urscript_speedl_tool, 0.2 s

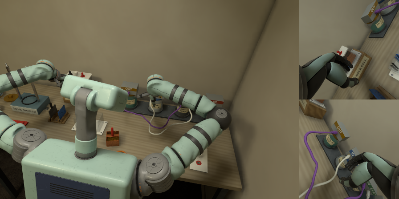R 65 650 795, 14 99 1, -7 0 100, 30, tips 13 18 104, 20 61 106, 5 60 105. L -406 650 871, -9 99 8, -39 4 -92, 30, tips 13 -18 105, 20 -60 105, 6 -61 105. Base. Camera 850, 4 62 78, 100 -7 0

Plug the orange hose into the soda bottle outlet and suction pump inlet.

speedl(in_tool([0.066, -0.016, -0.003, -0.02, 0.02, 0.55]), a=5) # right
rq_move(161) # right
set_thumb([0.000, 0.000, 0.000]) # right
set_index([0.000, 0.000, 0.000]) # right
set_middle([0.000, 0.000, 0.000]) # right
speedl(in_tool([-0.122, 0.061, 0.015, -0.04, -0.05, -0.61]), a=5) # left
rq_move(161) # left
set_thumb([0.000, 0.000, 0.000]) # left
set_index([0.000, 0.000, 0.000]) # left
set_middle([0.000, 0.000, 0.000]) # left
set_base([0.000, 0.000, 0.00])
